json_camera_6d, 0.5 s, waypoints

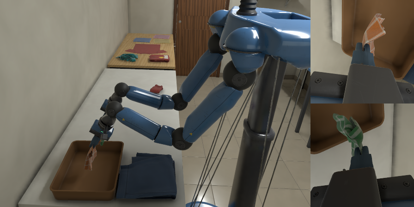R -285 98 1424, -51 75 41, -86 -48 -19, 3. L -294 194 1236, -52 75 41, 85 48 20, 3. Base. Camera 950, 2 -89 -45
{"right": {"position": [-0.285, 0.098, 1.424], "rotation": [-0.051, 0.454, -0.889, -0.858, -0.476, -0.194], "gripper": 0.003}, "left": {"position": [-0.294, 0.194, 1.236], "rotation": [0.045, -0.456, 0.889, 0.855, 0.478, 0.202], "gripper": 0.003}, "base": [0.000, 0.000, 0.000]}

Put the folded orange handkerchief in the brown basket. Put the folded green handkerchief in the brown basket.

{"right": {"position": [-0.284, 0.098, 1.425], "rotation": [-0.051, 0.454, -0.889, -0.855, -0.480, -0.196], "gripper": 0.001}, "left": {"position": [-0.294, 0.194, 1.236], "rotation": [0.043, -0.456, 0.889, 0.854, 0.479, 0.204], "gripper": 0.002}, "base": [0.009, 0.018, -0.002]}
